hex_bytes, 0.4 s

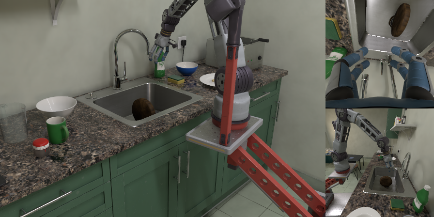R -28 523 1880, -29 94 17, -52 -1 -85, 52, tips 19 -34 147, 18 34 146, -18 34 146, -18 -34 146. Camera 900, 0 40 92, 100 -1 0

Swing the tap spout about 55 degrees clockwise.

6795365FC7A87A56D4964800800800800800800800800800800800800
